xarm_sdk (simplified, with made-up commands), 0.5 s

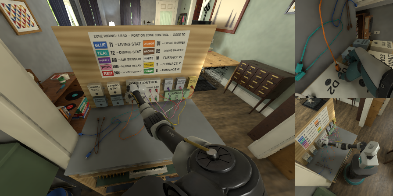R 693 -361 966, 53 -39 -75, 32 91 -25, 24, tips 13 18 124, 15 70 126, 7 44 71, -10 40 64, -22 40 57. Base. Head -38 39. Camera 62 -57 1554, 61 -47 -63, -61 -79 0
arm.set_servo_cartesian([693.5, -360.6, 966.2, -161.6, 37.7, 172.3])
arm.set_gripper_position(212)
arm.move_thumb(13.4, 17.9, 124.4)
arm.move_index(15.0, 70.0, 125.6)
arm.move_middle(6.6, 43.6, 71.0)
arm.move_ring(-9.7, 39.8, 63.5)
arm.move_little(-21.9, 39.6, 57.4)
base.move(0.0, 0.0, 0.0)
head.move(-37.6, 39.1)

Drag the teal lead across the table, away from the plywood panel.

arm.set_servo_cartesian([649.3, -328.2, 1009.7, -161.6, 37.7, 172.3])
arm.set_gripper_position(151)
arm.move_thumb(14.9, 24.4, 124.4)
arm.move_index(15.0, 69.9, 125.7)
arm.move_middle(6.6, 43.3, 74.2)
arm.move_ring(-9.8, 40.1, 65.2)
arm.move_little(-21.3, 38.6, 59.9)
base.move(0.2, -0.1, 0.0)
head.move(-37.7, 39.1)
